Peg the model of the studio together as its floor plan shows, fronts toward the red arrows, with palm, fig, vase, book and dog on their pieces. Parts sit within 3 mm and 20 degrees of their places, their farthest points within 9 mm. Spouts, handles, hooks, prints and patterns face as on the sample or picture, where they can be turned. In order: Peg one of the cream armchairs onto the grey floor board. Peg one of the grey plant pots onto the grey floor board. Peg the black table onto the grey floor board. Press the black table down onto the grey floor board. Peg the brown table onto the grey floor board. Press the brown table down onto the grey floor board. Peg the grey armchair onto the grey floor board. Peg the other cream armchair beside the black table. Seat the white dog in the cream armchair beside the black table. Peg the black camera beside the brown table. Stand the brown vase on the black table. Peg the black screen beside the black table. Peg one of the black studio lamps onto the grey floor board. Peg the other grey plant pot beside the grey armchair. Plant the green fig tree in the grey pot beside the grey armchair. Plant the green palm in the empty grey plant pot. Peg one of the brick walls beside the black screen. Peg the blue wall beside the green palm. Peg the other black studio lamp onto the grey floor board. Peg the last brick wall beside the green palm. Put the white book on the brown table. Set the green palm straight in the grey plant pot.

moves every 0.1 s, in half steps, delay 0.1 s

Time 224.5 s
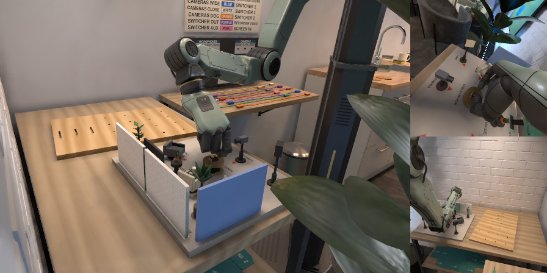C523 R510576414506599515550510414012t523534628i524575631m508554578r486551570e549532487

R472430534491530499500t498489502i498511499m500500507r500499507
R468438537490534501500t498490505i499510501m500499506r500500505
R470444538490534501500t499495503i499506501m500499505r500500503
R471446536490532501500t500499500m500499504
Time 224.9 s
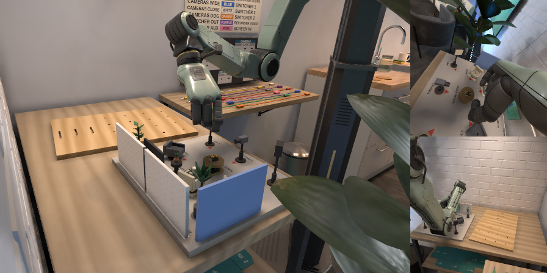C523 R504561421508599506529504404031t521521632i522589631m508553587r486549578e550535494

R472448534490532501500r500500501
R472450534491532504500t500501498
R473450533491532504500
R473450533491532504500
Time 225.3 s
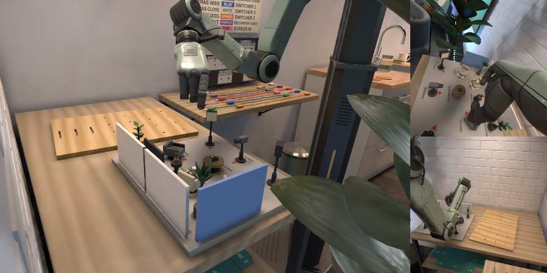C523 R498550428507600496505496400031t521522631i522591632m508552590r486549580e551536500

R473448533491532506500
R472446534491532506500
R472444534492532505500
R470442538494532506500
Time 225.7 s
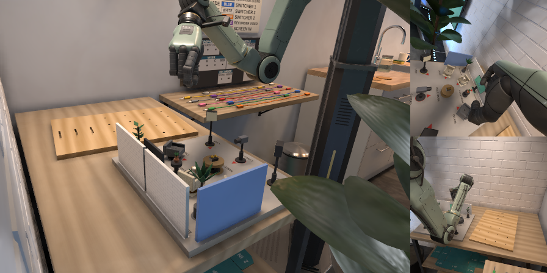C523 R491538435501599488481488403031t521522631i522591632m508552590r486549580e552537503

R470440538495530509500
R475450529496522507500
R482466522498514503500
R491484511
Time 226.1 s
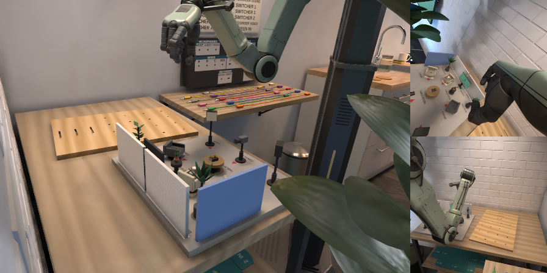C523 R485526442494599484463483409031t521522631i522591632m508552590r486549580e550537504

R498496503500502500500
R500500500
hold
hold
Rt501498504i499504506
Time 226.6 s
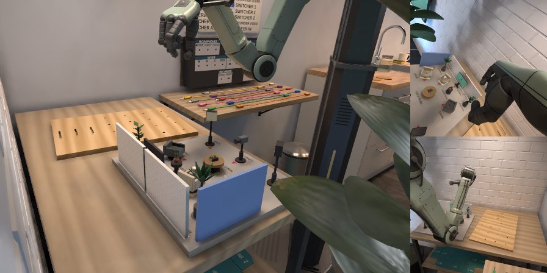C523 R485525443493598484461483410031t521522631i522591632m508552590r486549580e550536504

Rt502489513i498515515
Rt502477517i498526516
Rt498470512i500525510
Rt498477505i500518502
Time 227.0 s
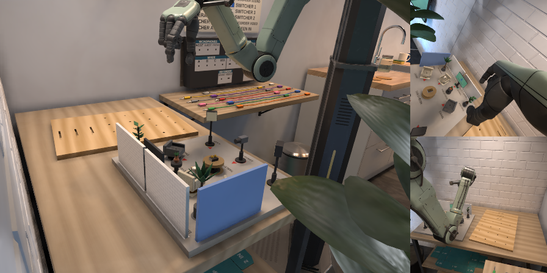C523 R485525443493598484461483410065t523500648i519617649m508552590r486549580e550536504

hold
Rt498496499
Ri500501500
Rt499499499
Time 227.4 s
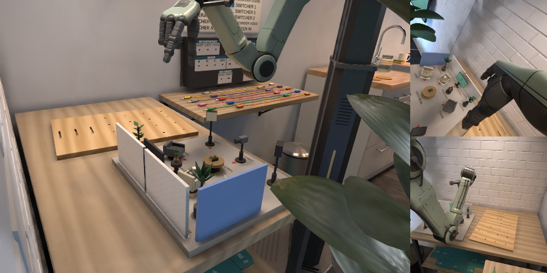C523 R485525443493598484461483410081t520488648i519625648m508552590r486549580e550536504

Rt500499500
Rt500499500
Rt500506501i500499500
R503502492498504499500t500511501i500496501
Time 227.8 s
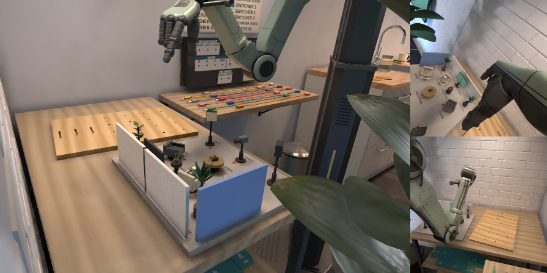C523 R485525443493598484461483410081t520488648i519625648m508552590r486549580e550536504

R507504481499508497500t500513501i500493501
R512516465500516493500t500512500i500491501
R518528452497526489500t500511500i500490501
R521534447496530488500t500511500i500490500
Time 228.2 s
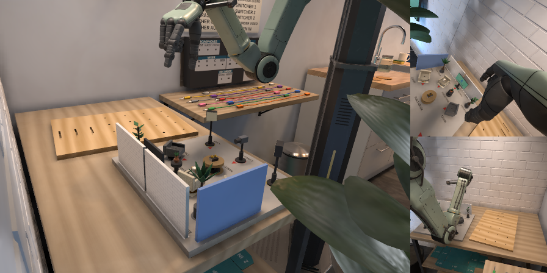C523 R487528436497599484449484415060t520504649i519615650m508552590r486549580e554537502

R519534451493532489500t500511500i500489500
R518532455493532489500t500511500i500489500
R516530458493532489500t500511500i500489500
R515528460492532490500t500510500i500489500
